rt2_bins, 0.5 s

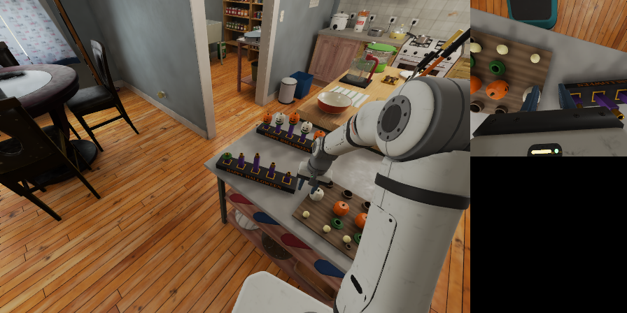R 517 132 126, 0 1 -100, -7 100 1, 39. Base. Camera -4 188 745, 63 33 -71, 46 -89 0

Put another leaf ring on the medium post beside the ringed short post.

0 114 39 105 128 128 128 165 128 128 128
